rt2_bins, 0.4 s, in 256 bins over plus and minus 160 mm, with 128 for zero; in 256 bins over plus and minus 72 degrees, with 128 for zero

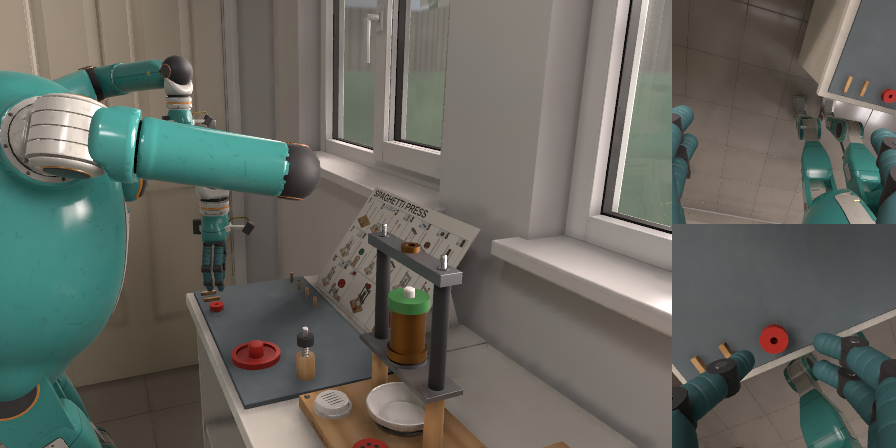R 328 -24 90, 0 0 -100, -56 -83 0, 43, tips 0 -31 145, 12 30 146, -12 30 147. L 358 235 287, 0 0 -100, 0 -100 0, 126, tips 0 75 145, 12 -74 147, -12 -74 147. Base. Camera -101 -1084 521, 55 79 -27, 82 -57 1

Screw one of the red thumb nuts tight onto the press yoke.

0 127 137 124 128 128 128 168 128 128 128 128 128 128 128 128 128 128 128 128 128 128 128 0 128 128 128 128 128 128 128 128 128 128 128 128
